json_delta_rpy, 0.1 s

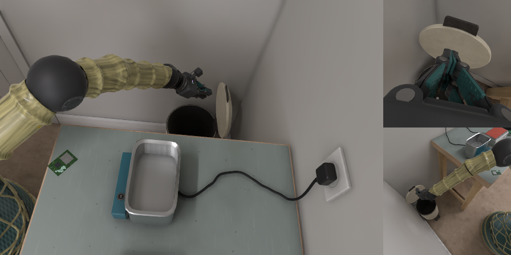R 1054 -270 604, 67 -29 -69, -51 -85 -13, 0. Camera 444 -720 1589, 40 32 -86, 74 -67 10

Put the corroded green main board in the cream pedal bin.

{"arm": {"position": {"x": -18.3, "y": 13.7, "z": 8.4}, "rotation": {"roll": -0.2, "pitch": 0.5, "yaw": -0.8}}}
